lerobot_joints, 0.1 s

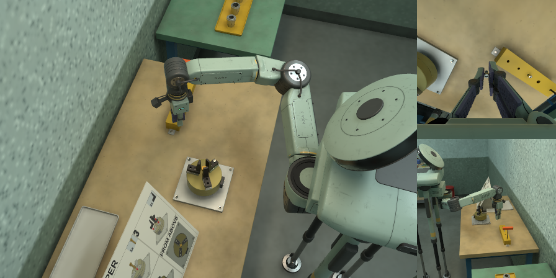R joints 76 107 -79 100 -72 97 -7, 678 -191 110, 1 -1 -100, 57 -82 1, 9. Torso joints 619. Base. Camera 349 616 1351, 14 -52 -84, -96 -29 1
{"j1.pos": 75.6, "j2.pos": 107.1, "j3.pos": -79.2, "j4.pos": 100.0, "j5.pos": -71.7, "j6.pos": 96.9, "j7.pos": -7.4, "grip.pos": 7, "t1.pos": 619.0, "forward.pos": 0.0, "left.pos": 0.0, "turn_left.pos": 0.0}

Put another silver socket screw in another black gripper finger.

{"j1.pos": 76.1, "j2.pos": 109.4, "j3.pos": -77.0, "j4.pos": 106.5, "j5.pos": -67.5, "j6.pos": 96.2, "j7.pos": 6.0, "grip.pos": 0, "t1.pos": 619.0, "forward.pos": -0.1, "left.pos": -0.1, "turn_left.pos": 0.0}
